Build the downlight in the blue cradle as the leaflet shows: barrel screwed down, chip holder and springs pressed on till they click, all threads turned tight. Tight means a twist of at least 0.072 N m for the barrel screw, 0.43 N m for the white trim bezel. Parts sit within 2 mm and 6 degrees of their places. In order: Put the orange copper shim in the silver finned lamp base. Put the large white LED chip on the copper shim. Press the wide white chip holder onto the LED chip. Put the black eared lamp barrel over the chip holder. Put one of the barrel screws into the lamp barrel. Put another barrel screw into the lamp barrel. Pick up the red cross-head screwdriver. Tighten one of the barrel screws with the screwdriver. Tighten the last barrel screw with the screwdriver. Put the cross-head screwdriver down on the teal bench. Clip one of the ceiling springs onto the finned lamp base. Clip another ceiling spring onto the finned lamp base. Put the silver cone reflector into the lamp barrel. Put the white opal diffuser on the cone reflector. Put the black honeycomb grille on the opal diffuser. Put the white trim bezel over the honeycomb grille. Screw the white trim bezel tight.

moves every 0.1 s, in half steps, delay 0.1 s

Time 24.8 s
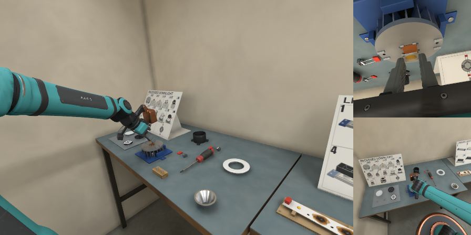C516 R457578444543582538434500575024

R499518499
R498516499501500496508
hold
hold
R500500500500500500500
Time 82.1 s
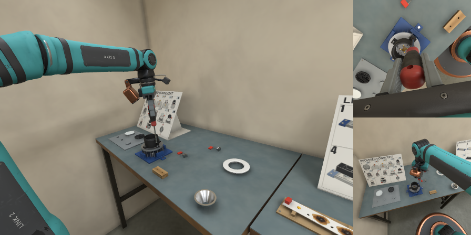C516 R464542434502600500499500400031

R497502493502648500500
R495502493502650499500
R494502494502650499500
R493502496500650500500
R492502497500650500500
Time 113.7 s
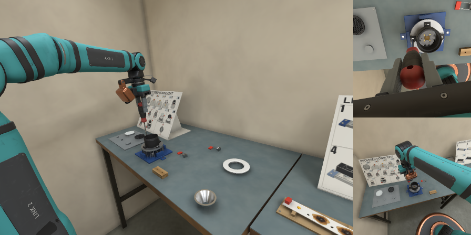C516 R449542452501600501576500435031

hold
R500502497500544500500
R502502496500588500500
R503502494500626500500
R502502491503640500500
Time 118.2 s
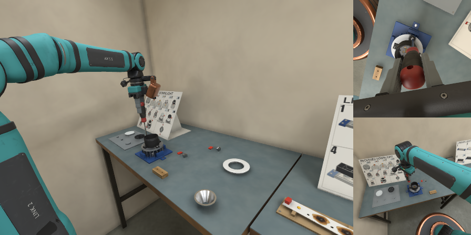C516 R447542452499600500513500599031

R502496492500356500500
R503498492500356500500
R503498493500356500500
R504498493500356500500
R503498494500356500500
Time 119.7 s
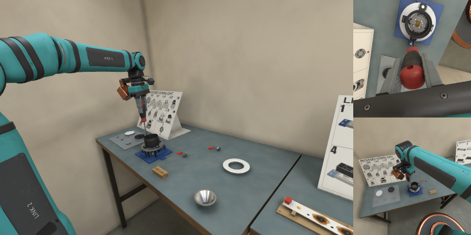C516 R449542451502600500475501403031

R498502502500392498500
R500506500
R500506498500510500500
R499504496500574500500
R500504494502620501500
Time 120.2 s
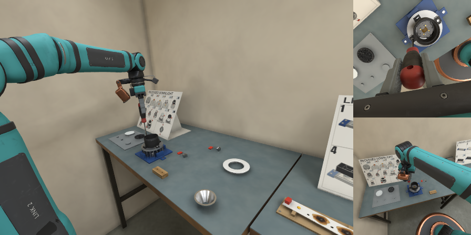C516 R450542452502600500524500403031

R499504494502642500500
R498504492502648500500
R497504495502650500500
R496504495502650499500
R494504495503650500500
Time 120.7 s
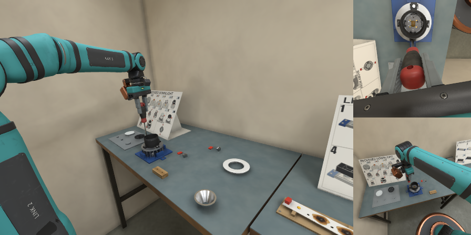C516 R449542451501600498434500425031

R493504496503650500500
R492504498503652499500
R492502499503652499500
R494502501502652500500
R494502502502650500500
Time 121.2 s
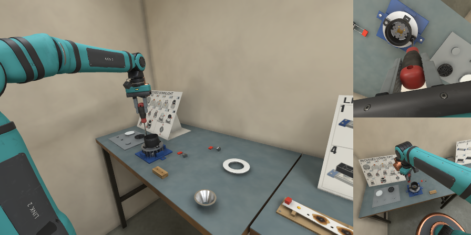C516 R448542450500600498402500518031

R494502502502650499500
R495502503502650499500
R495502504502650499500
R496502505501650498500
R499502506501650498500
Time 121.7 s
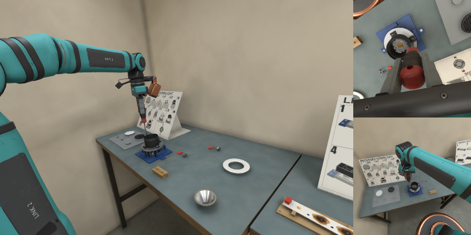C516 R447542451498600499465500594031

R500502506500650498500
R502502504502652498500
R503502504502652498500
R503502503501650497500
R504502502500650500500
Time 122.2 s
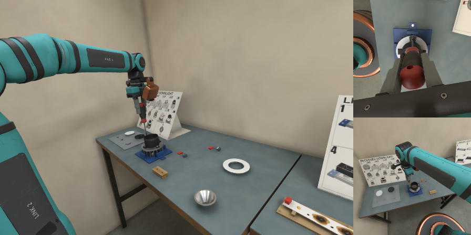C516 R447542452498600501563500577031

R506502503500648500500
R504502501500614500500
R503502499500568500500
hold
hold
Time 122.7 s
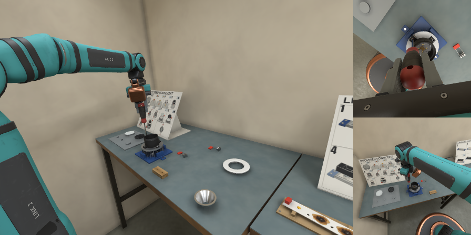C516 R448543453500600502600500510031

hold
hold
R498498498500492498500
R498494498500476498500
R496492498500438498500
R496492496500402498500
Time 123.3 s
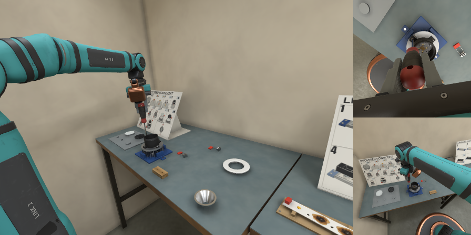C516 R448542453500600502599500515031

R495494495500374498500
R496496494501362498500
R494496494500356500500
R495496493500356500500
R497496492500356500500
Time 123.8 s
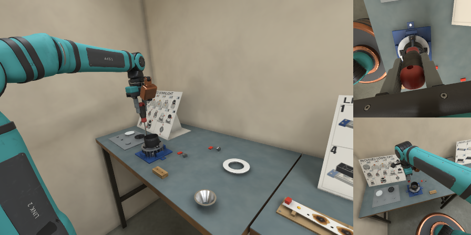C516 R448542452499600501560500580031

R498498492500356500500
R500498492500356498500
R502498492500356498500
R501498492500356500500
R503498493500354500500
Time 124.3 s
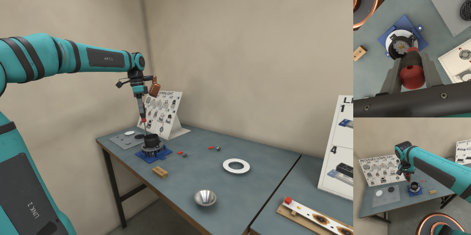C516 R447542451499600499464500593031

R503498495502354501500
R504498496501354501500
R505496497502356499500
R506498498502356499500
R506496499502356500500
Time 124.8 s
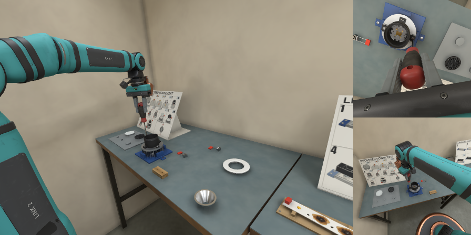C516 R448542450500600498402500519031

R506498500500356500500
R504498501500356500500
R504498502499356497500
R503498502500356497500
R503498503499354499500
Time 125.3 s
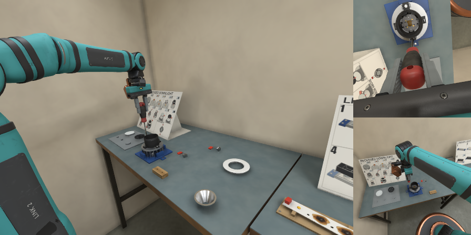C516 R449542451502600499431501427031

R500498504500354500500
R500498504500358500500
R498500502500392500500
R498506500
R498506498500510500500
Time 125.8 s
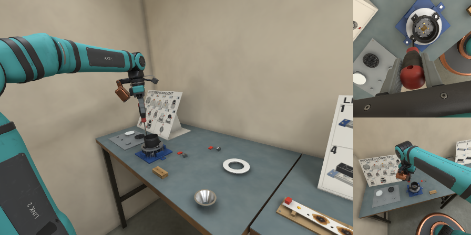C516 R450542452502600501521501402031

R499506496500574500500
R500504494502620501500
R499502494502642500500
R498502492502648500500
R496502493502650500500
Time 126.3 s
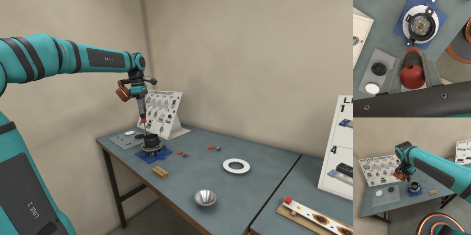C516 R450543451502600499480500402031

R495502493502650499500
R494502495503650500500
R493502496503650500500
R494502499503650499500
R494502500503650499500
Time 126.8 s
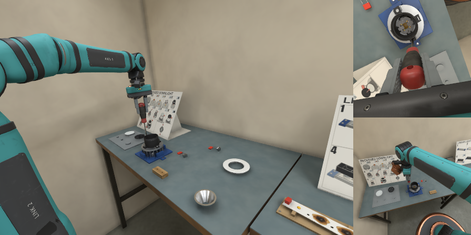C516 R449543450501600498406500467031

R494502501502650498500
R494502502502650498500
R494502502501650498500
R495502503504650498500
R495502504503650497500
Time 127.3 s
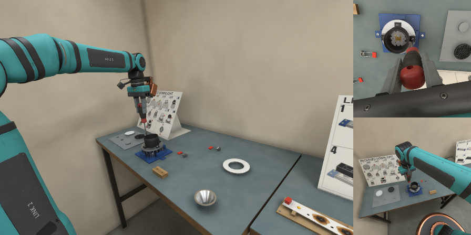C516 R448543451498600498430500572031

R498502506501652498500
R499502506501652498500
R500502506500650498500
R502502504502650498500
R503502504502650498500
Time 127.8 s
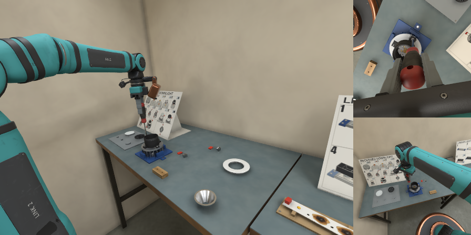C516 R447543452498600500517500599031

R503502503501650497500
R504502502502650499500
R506502500501648499500
R504502500500614500500
R503502499500568500500
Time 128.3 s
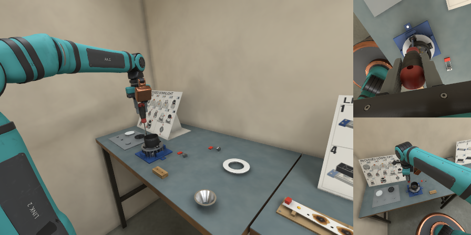C516 R448543452499600502593500536031

hold
R500502498
hold
hold
R500498498500492498500
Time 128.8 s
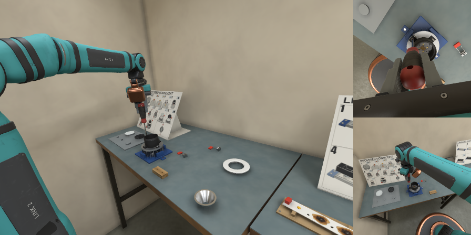C516 R448543453500600502600500508031

R498494498500476498500
R496492498500438498500
R496492498500402498500
R495494495500374498500
R496496494501362498500
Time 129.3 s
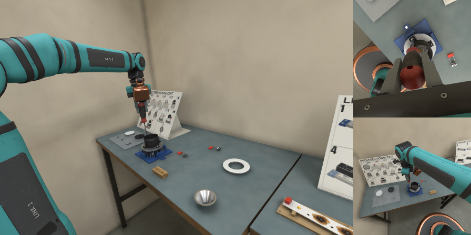C516 R448542453500600502591500542031

R495496493500356500500
R495496493500356500500
R497498492500356500500
R498498492499356498500
R500498492500356498500
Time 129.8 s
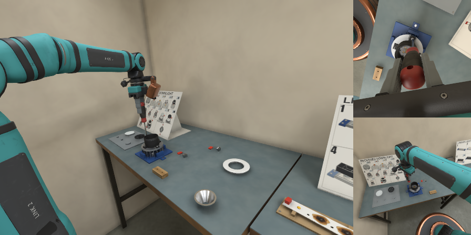C516 R447542452498600500504500600031

R502498492500354498500
R501498492502354500500
R502498494502356501500
R503498495502356501500
R503498497501356501500
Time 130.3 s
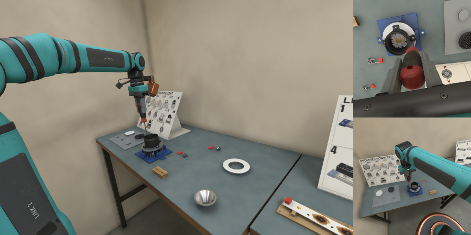C516 R448542450500600498424501564031

R505498497502356499500
R506496498502356499500
R506496499502356500500
R506498500500354500500
R504498501500354500500
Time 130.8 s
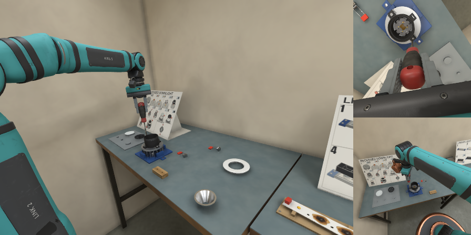C516 R449542450501600499405500470031

R504498502501354498500
R503498502498356499500
R503498503499356499500
R500498504499356498500
R499498503500358500500
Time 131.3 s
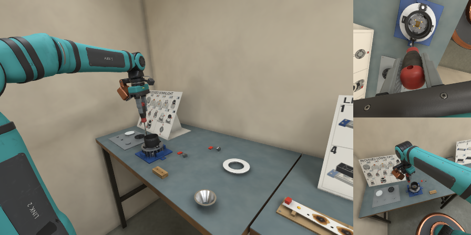C516 R450542451502600500475500403031

R498500502500392500500
R498506500
R498506498500510500500
R499504496500574500500
R500502494502620501500
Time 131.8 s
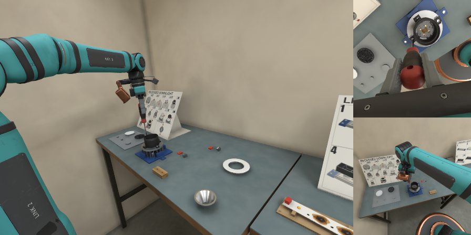C516 R450543452502600500524500403031

R499502494502640500500
R498502494502648500500
R497502495502650500500
R495502493503650501500
R494502495503650500500
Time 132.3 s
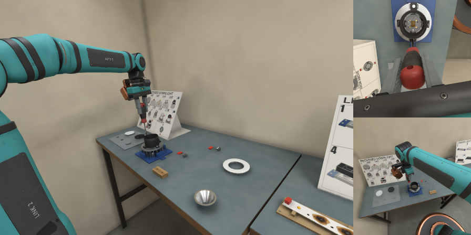C516 R449543451501600498434500425031

R493502496503650500500
R492502498503652499500
R494502500503652499500
R494502501502652498500
R494502502502650498500
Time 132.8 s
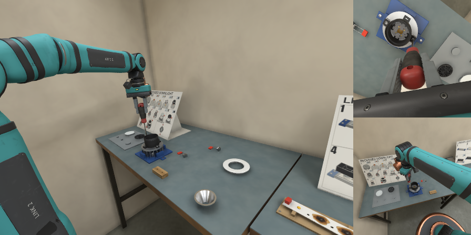C516 R448543450499600498402500518031

R495502504503650497500
R495502503504650498500
R495502504503650497500
R499502504502650497500
R499502506501650498500
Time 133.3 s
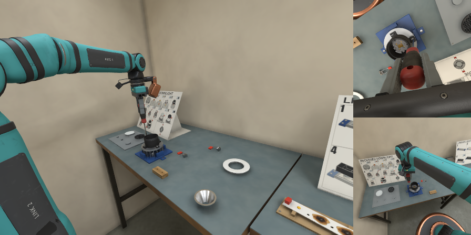C516 R447543451498600499465500594031

R501502504500652498500
R502502504502652498500
R503502504502650498500
R503502503501650497500
R505502504499650498500
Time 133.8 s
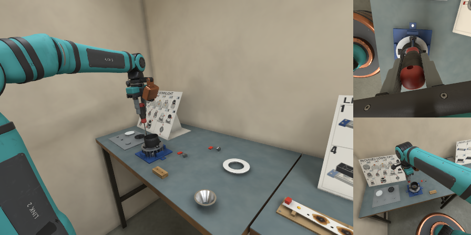C516 R447543452498600502563500578031

R507502501500648500500
R504502501500614500500
R503502499501568498500
R500502498500530498500
hold
